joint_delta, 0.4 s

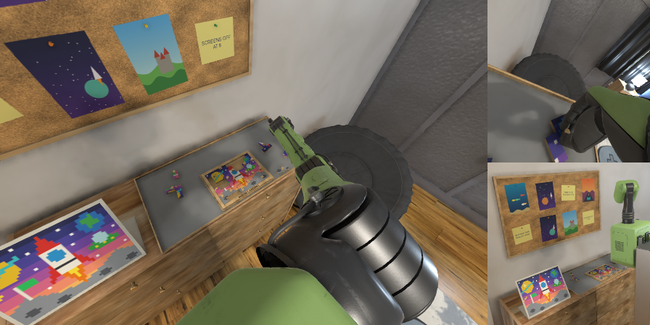R joints 23 41 53 -84 92, 421 -624 36, 0 0 -100, -37 -93 0, 5, tips 15 36 125, 24 56 126, 7 57 125, -10 41 63. Torso joints 915. Base. Head -40 52. Camera 108 -49 713, 47 -39 -79, -64 -77 0

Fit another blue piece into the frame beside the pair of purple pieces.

R481516601421474496t500503499i500499499m500499499r500500500 B500500500
